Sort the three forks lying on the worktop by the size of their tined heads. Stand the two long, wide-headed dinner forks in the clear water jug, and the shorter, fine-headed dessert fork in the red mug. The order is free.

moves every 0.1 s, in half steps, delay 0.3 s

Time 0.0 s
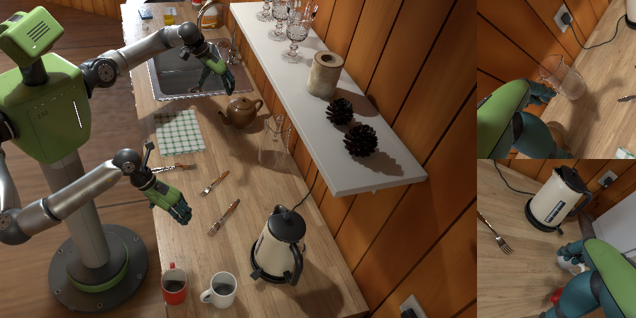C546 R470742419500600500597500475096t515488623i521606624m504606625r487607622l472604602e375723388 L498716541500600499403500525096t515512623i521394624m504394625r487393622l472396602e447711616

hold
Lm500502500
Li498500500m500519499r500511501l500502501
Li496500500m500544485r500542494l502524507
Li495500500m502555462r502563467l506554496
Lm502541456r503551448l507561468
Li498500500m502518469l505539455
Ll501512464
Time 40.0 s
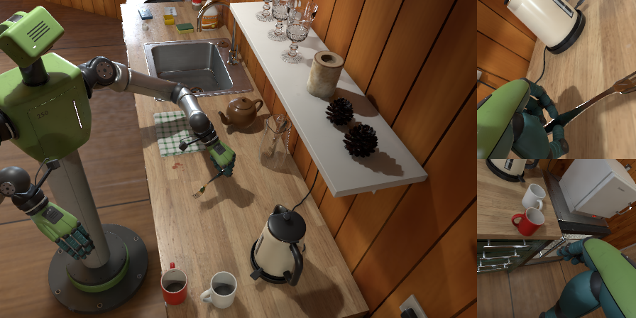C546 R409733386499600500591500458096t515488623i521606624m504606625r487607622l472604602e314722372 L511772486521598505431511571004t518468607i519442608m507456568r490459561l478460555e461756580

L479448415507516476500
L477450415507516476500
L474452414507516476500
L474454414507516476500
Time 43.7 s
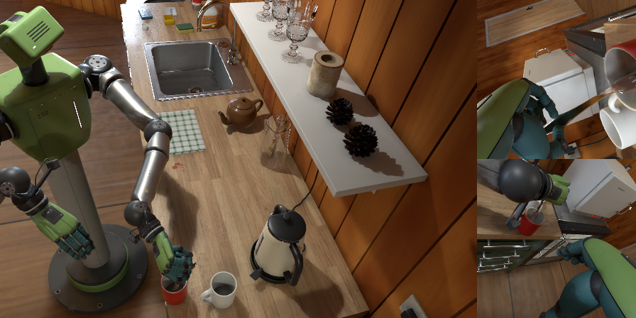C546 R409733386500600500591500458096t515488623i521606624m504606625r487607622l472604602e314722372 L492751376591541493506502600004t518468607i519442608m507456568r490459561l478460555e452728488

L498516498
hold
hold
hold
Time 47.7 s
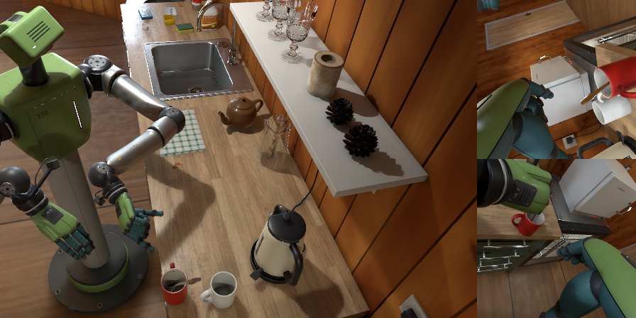C546 R409733386500600500591500458096t515488623i521606624m504606625r487607622l472604602e314722372 L463739400590543494507500600072t515512623i515394624m506457574r490460566l479461559e463723500

hold
hold
hold
hold
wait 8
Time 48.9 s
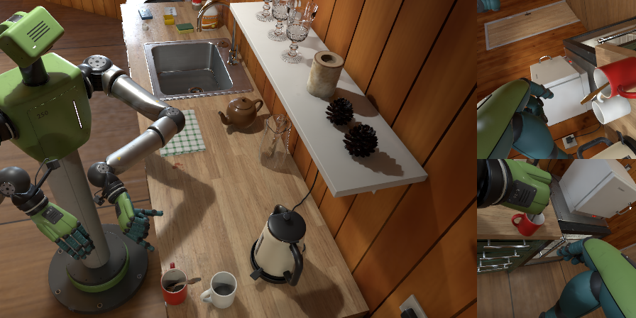C546 R409733386500600500591500458096t515488623i521606624m504606625r487607622l472604602e314722372 L463739400590543494506500600072t515512623i515394624m506457574r490460566l479461559e463723500

hold
hold
hold
hold
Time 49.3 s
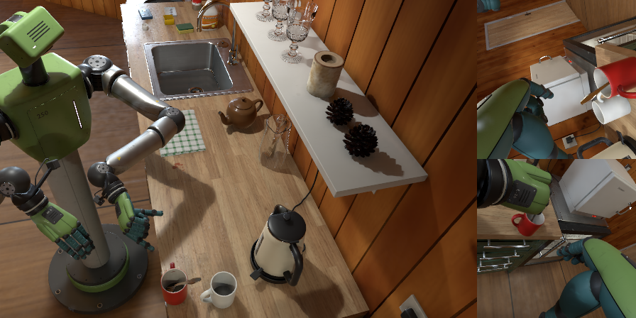C546 R409733386500600500591500458096t515488623i521606624m504606625r487607622l472604602e314722372 L463739400590543494506500600072t515512623i515394624m506457574r490460566l479461559e463723500

done
